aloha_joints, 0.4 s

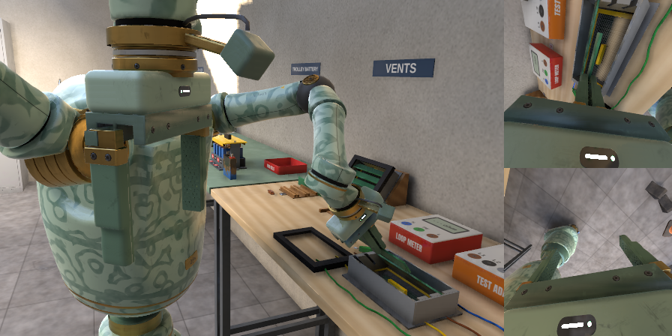R joints 20 129 -3 107 164 -107 46, 351 -450 323, 0 0 -100, 0 -100 0, 110. L joints 115 0 -120 90 -137 106 7, 542 64 105, 45 46 -76, -59 -48 -64, 3. Torso joints 304. Base. Camera 517 -727 443, -29 93 -23, 95 30 2
[2.003, 0.005, -2.101, 1.572, -2.385, 1.852, 0.114, 0.03, 0.344, 2.258, -0.047, 1.868, 2.860, -1.867, 0.795, 1.00, 0.304, 0.000, 0.000, 0.000]

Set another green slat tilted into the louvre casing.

[1.936, -0.182, -2.150, 1.339, -2.409, 1.854, 0.088, 0.00, 0.345, 2.258, -0.047, 1.868, 2.861, -1.868, 0.794, 1.00, 0.304, 0.000, 0.000, 0.000]
